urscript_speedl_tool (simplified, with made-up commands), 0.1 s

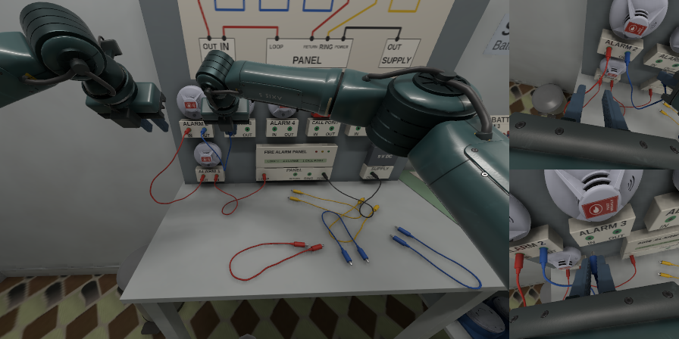R -71 169 504, -2 72 70, 100 0 3, 11. L -233 129 409, -3 71 71, 100 0 3, 28. Base. Head -2 31. Camera 427, 0 52 85, 100 0 0

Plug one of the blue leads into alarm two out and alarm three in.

right: speedl(in_tool([0.003, 0.002, 0.038, 0.00, 0.00, 0.00]), a=5)
right: rq_move(254)
left: speedl(in_tool([-0.006, -0.008, -0.004, -0.03, -0.02, 0.02]), a=5)
left: rq_move(191)
set_base([0.000, 0.000, 0.00])
set_head([0.00, 0.00])
